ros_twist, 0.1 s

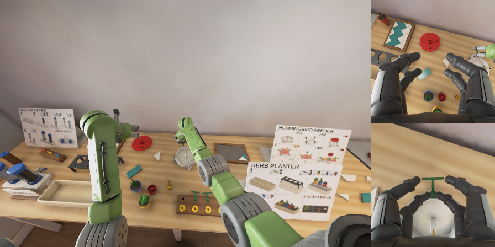R 744 -12 80, 38 8 -92, 22 -98 0, 46, tips 18 -31 147, 18 30 147, -18 13 147, -18 -13 147. L 566 259 334, 64 9 -77, 14 -99 0, 48, tips 18 32 147, 18 -32 147, -18 -32 147, -18 32 147. Base. Camera 119 -3 769, 76 -4 -65, -5 -100 0

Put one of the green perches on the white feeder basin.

right_twist: {linear: {x: -0.007, y: -0.003, z: -0.024}, angular: {x: 0.03, y: 0.03, z: 0.00}}
right_gripper: {position: 0.046}
right_thumb: {thumb_x: 0.000, thumb_y: 0.000, thumb_z: 0.000}
right_index: {index_x: 0.000, index_y: 0.000, index_z: 0.000}
right_middle: {middle_x: 0.000, middle_y: 0.000, middle_z: 0.000}
right_ring: {ring_x: 0.000, ring_y: 0.000, ring_z: 0.000}
left_twist: {linear: {x: 0.000, y: 0.000, z: 0.000}, angular: {x: 0.00, y: 0.00, z: 0.00}}
left_gripper: {position: 0.048}
left_thumb: {thumb_x: 0.000, thumb_y: 0.000, thumb_z: 0.000}
left_index: {index_x: 0.000, index_y: 0.000, index_z: 0.000}
left_middle: {middle_x: 0.000, middle_y: 0.000, middle_z: 0.000}
left_ring: {ring_x: 0.000, ring_y: 0.000, ring_z: 0.000}
cmd_vel: {linear: {x: 0.000, y: 0.000}, angular: {z: 0.00}}
